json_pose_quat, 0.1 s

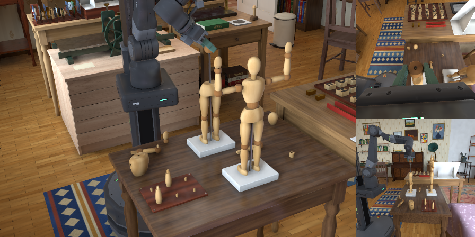R 492 178 1157, -19 68 -71, 96 26 0, 38. Base. Camera 1894 -256 1638, -87 19 -46, 24 97 -5
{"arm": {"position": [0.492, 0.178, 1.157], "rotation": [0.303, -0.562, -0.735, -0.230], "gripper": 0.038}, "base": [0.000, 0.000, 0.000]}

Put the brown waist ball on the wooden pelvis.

{"arm": {"position": [0.492, 0.178, 1.153], "gripper": 0.028}}
